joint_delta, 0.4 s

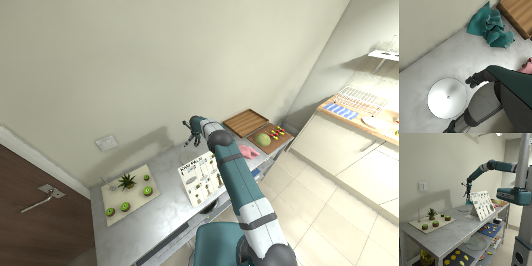R joints -25 67 54 55 69, 651 314 161, -38 44 -81, 62 -53 -58, 96, tips 15 -12 123, 21 106 124, 4 106 125. Torso joints 843. Base. Camera 21 182 918, 71 8 -70, 11 -99 0

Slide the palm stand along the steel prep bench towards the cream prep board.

R506533478480488500t500500500i500500500m500500500
